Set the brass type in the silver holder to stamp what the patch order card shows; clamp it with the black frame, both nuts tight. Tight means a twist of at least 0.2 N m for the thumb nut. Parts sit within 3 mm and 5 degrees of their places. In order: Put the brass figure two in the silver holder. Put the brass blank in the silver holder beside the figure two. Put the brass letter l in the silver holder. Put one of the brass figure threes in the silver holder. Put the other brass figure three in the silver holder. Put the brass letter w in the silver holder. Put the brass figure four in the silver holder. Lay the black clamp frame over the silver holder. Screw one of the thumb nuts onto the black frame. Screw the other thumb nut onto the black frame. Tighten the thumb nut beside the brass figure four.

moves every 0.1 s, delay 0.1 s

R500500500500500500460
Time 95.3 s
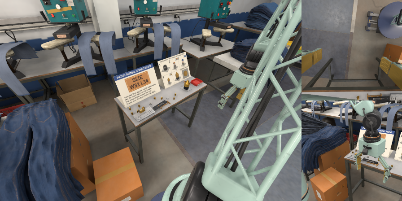C543 R628645400500600500412500453176e587466341

R498500502500499500460
R496500505500498500460
R487500514500496500460
R476500525500492500460
R465500536500488500460
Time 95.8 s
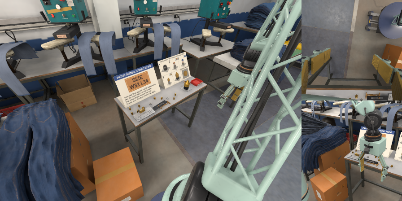C543 R624645404500600500414500449129e586467342

R458500544500485500460
R455500548500484500460
R454501549501483501460
R455501548501483501460
R455501548501483501463
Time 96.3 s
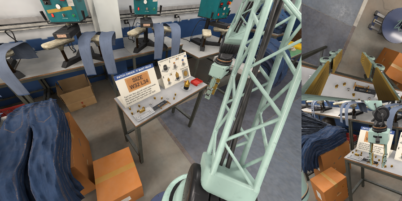C543 R602645427501600499431500427056e574471355

R453509549502484501500
R454519549502484502500
R454532549502483502500
R454542549502483502500
R454547548502484502500
